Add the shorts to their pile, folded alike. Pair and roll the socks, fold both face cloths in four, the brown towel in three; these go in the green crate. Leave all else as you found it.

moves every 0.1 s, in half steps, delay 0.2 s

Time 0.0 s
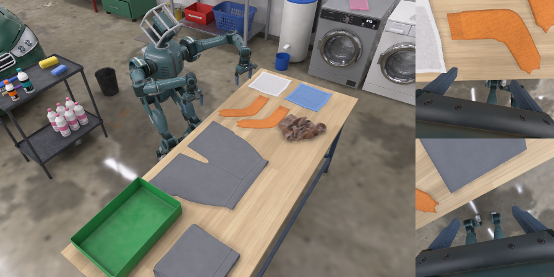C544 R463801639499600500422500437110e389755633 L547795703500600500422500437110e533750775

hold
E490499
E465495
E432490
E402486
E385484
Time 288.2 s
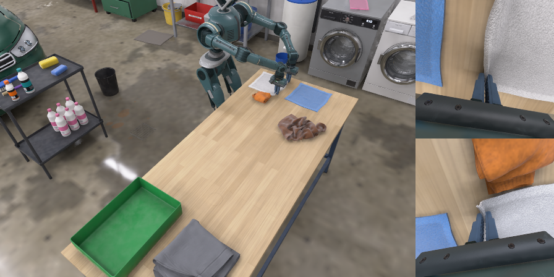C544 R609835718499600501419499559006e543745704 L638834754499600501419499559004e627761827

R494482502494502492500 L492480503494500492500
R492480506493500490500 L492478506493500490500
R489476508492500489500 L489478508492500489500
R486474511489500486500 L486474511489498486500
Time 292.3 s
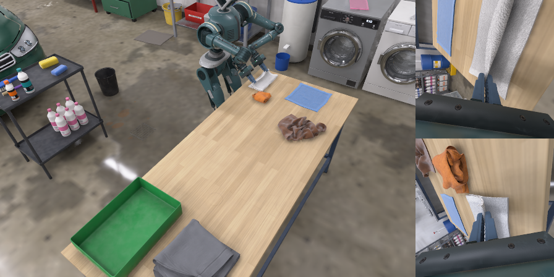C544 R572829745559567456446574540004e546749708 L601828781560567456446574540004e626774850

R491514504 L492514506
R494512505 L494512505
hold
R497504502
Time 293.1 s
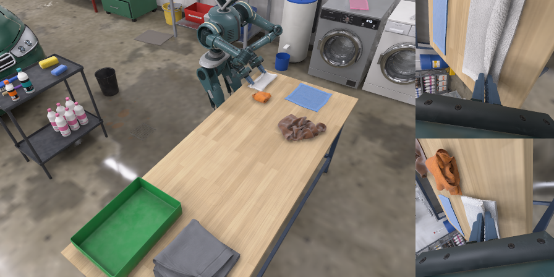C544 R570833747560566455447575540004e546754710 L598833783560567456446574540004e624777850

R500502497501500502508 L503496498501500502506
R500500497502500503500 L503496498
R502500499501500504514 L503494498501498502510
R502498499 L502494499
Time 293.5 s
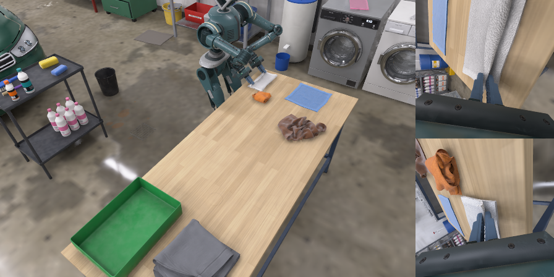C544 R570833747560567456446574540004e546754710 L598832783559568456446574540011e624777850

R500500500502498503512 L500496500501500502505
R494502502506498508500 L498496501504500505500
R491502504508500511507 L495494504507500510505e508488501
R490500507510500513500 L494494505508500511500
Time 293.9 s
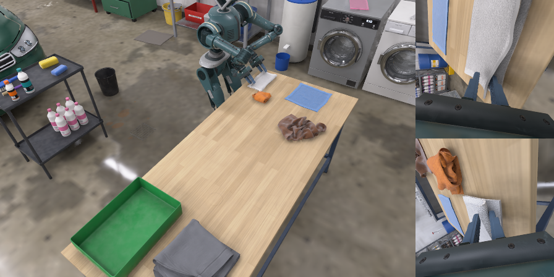C544 R570832747559568457445573540020e546752709 L598831783559569457445573541023e625776850

R489500508511500514506 L492494506508500511504
R490498507510500513500 L492494506508500511500
R491498504511500514505 L494496505510500513504
R495496504513500518500 L497496502510500517500
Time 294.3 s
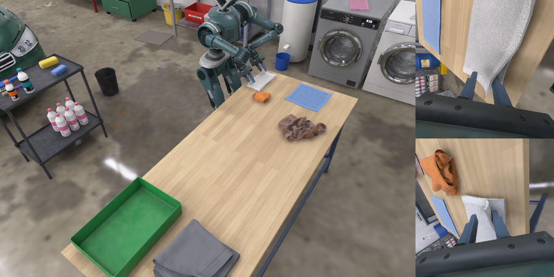C544 R568831748553576461439565545031e544749706 L597830784553576462439565545031e626774851

R498498501517500522504e483464480 L500496500514502522503
R501496502518500524500 L500496500518502524500
R500496500519500526503 L500496500518500524504
R500496500518500524500 L500498500518500524500e512470499
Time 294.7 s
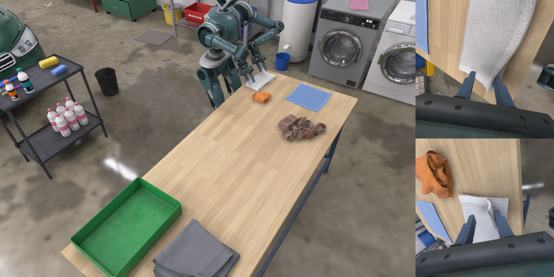C544 R567831749541586469431551551039e541744703 L597829785542586469431552551038e628771852

R502496499517500522503 L502498499518500524503
R502498499517500522500 L502498499517500522500
R502498499516500521500 L502498499516500521500
R503498498514500519500 L502498499514500519500
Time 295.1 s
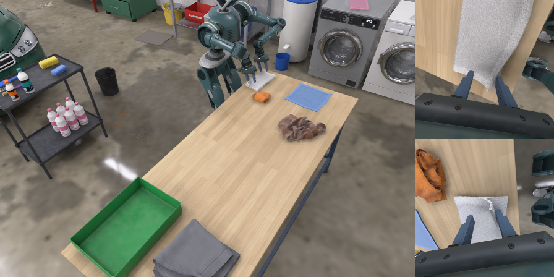C544 R568830749525595481424531556045e537737698 L597828785525595482423531556045e630765852

R503498498513500518500 L502498499513500518500
R503498500508500511500 L502498499508500511500
R500500500502500503503 L502500499502500503503
hold
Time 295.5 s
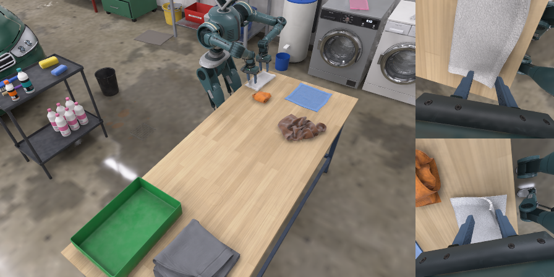C544 R568829748511599491420514559045e534734696 L597828784512599492420515558045e631763851

R498500501500500500500
R500500500 L498500501
hold
hold
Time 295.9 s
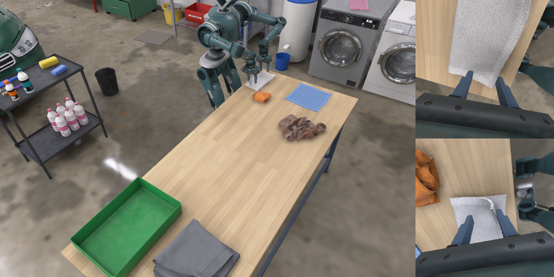C544 R568829748511599492420513559048e534734696 L597828784511599492420514558048e631762851

hold
R495500504 L500498500501500502500
R490498507e505492504 L500494500500498503500
R490498510e505494504 L500492500500496503500
R492496509 L500492500501496502500
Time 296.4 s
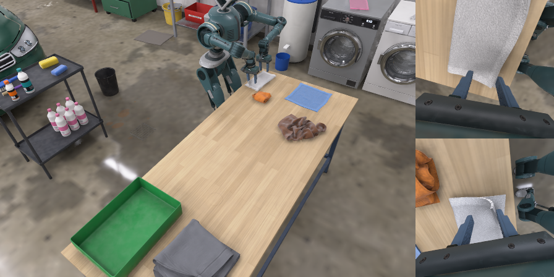C544 R568829749511599492420513559048e534734696 L597828784511599492420513558048e631762851

R492494506 L500490500502496503500
R491490502 L500486500502494503500
R490488500 L501488502502494503500
R493484498 L500488500501494504500
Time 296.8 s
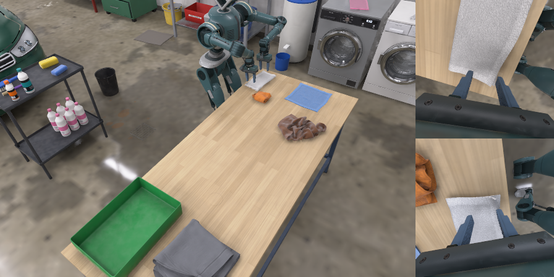C544 R566828750511599492420513559048e534733697 L597825784509599493418511555048e631762852

R497474492501500502500 L499486498501486504500
R496464488502500503500 L498482497504480505497
R496458485504500505500 L498480491504474505500
R498458484504500505500 L498478487502470506500
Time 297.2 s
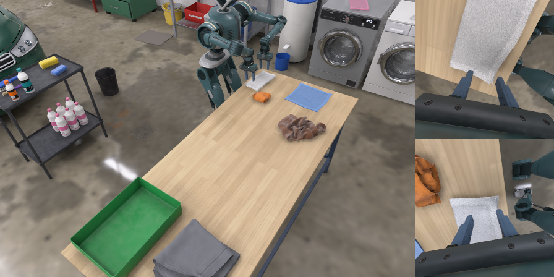C544 R564824749510599492420513559048e532730695 L597822784506600495413508548048e631761852

R500464480502500503500 L496476485502468506500
R500470477502500503497 L494476479504466505500
R502476473502500503500e473478490 L494480475504466505500
R506480468 L492484473502466506500
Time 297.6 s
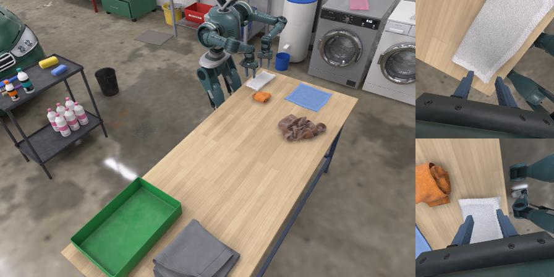C544 R564815745507600494420509559048e526724693 L596817781503600498404503528045e631760849

R509482466501500502500 L491490474501466504497
R511482462502500503500 L486496475501466502500
R515484456 L484498472501464502500
R518484451501500502496 L482500469501464502500
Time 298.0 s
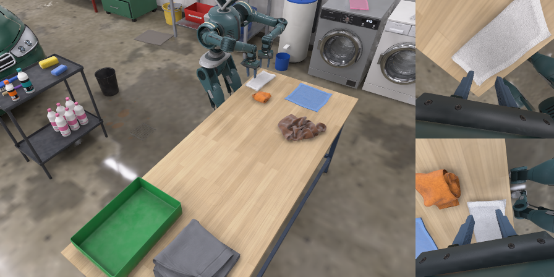C544 R565811738505600496420507559045e520720690 L594814776500600500400500502042e631761842

R520486450501500502500 L480502467500466500500
R522486446501500502495 L476502465500466500500
R525488444501500502500 L474502462500466500500
R527490442501500502500 L473504460500468500497e486508458
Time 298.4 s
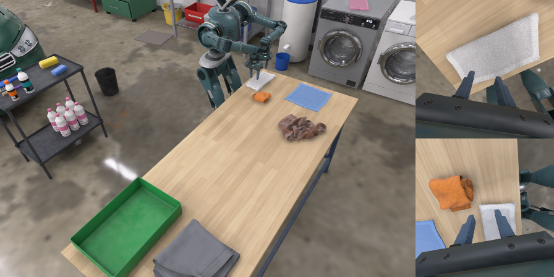C544 R569808728504600497420505559040e514720688 L590814769500600500403500476042e629763834

R527490442501500502500 L471506462498470501500e482506456
R527492442501500502500 L471506462500470500500
R528494441501500502497 L470508463500472500500
R528496441 L470510463500474500500
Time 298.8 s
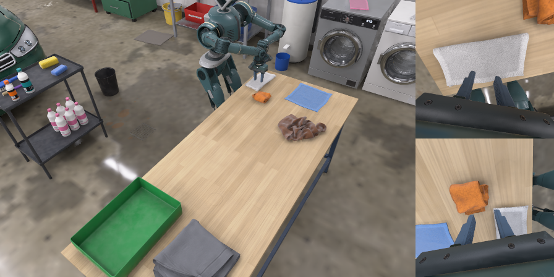C544 R575805715502600499420503559040e510720687 L584815761499600500412500453039e625765825

R526496445501500502500e510502503 L471510464500474500500
R527496447 L471510464500476500500
R527496450 L473512468498478501500
R524498452498500501500 L474512469498480501500
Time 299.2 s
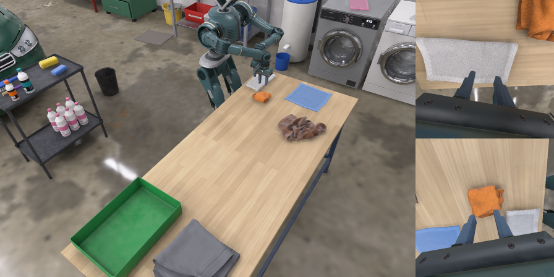C544 R581804703501600500420501559037e511722687 L577817753500600501423500436039e620768816

R522498456500500503500 L477510472500482500500
R521498462 L479508476500486500500
R513500478 L488506484500492500500
hold
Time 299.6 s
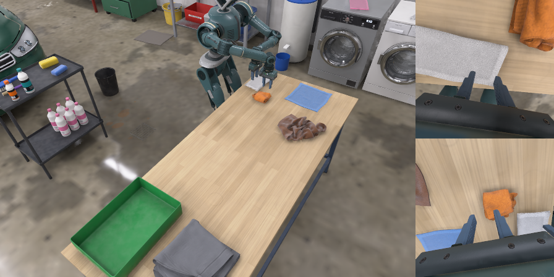C544 R586804693500600500419500559037e515724687 L572820746500600500433500426039e614770809

R500500500
hold
L500502500500500500497
L496510495502500499497
L494518489503500498500
